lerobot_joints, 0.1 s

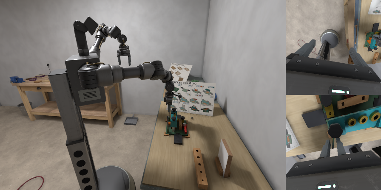R joints 90 -2 -124 55 -62 19 3, 623 -87 128, -1 0 -100, -53 -85 0, 20. L joints 149 41 -112 133 -73 44 -145, 359 261 488, 1 0 -100, 57 -82 0, 110. Torso joints 887. Base. Camera 99 -1005 691, 29 88 -37, 94 -33 -5
{"right_j1.pos": 89.9, "right_j2.pos": -1.7, "right_j3.pos": -123.6, "right_j4.pos": 54.6, "right_j5.pos": -61.6, "right_j6.pos": 19.0, "right_j7.pos": 3.1, "right_grip.pos": 19, "left_j1.pos": 148.9, "left_j2.pos": 40.6, "left_j3.pos": -111.6, "left_j4.pos": 133.3, "left_j5.pos": -73.2, "left_j6.pos": 44.0, "left_j7.pos": -144.5, "left_grip.pos": 100, "t1.pos": 887.0, "forward.pos": 0.0, "left.pos": 0.0, "turn_left.pos": 0.0}

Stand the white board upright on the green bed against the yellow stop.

{"right_j1.pos": 92.4, "right_j2.pos": -0.8, "right_j3.pos": -122.3, "right_j4.pos": 57.2, "right_j5.pos": -63.3, "right_j6.pos": 19.3, "right_j7.pos": 3.9, "right_grip.pos": 19, "left_j1.pos": 149.0, "left_j2.pos": 40.7, "left_j3.pos": -111.5, "left_j4.pos": 133.3, "left_j5.pos": -73.2, "left_j6.pos": 44.0, "left_j7.pos": -144.5, "left_grip.pos": 100, "t1.pos": 887.1, "forward.pos": 0.1, "left.pos": 0.0, "turn_left.pos": 0.0}
